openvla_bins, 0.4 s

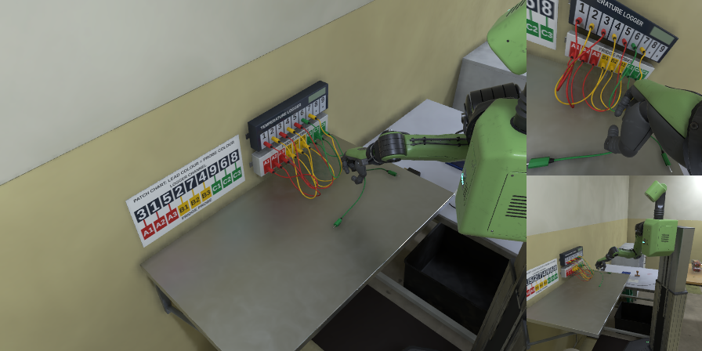R 271 6 1390, -10 75 66, -41 -63 66, 10, tips 17 29 106, 18 64 107, 7 44 74, -10 40 66. Base. Camera 1030, -8 -76 -65

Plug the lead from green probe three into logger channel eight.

128 128 128 128 128 128 25 128 128 128 128 128 128 128 128 128 128 128 128 128 128 168
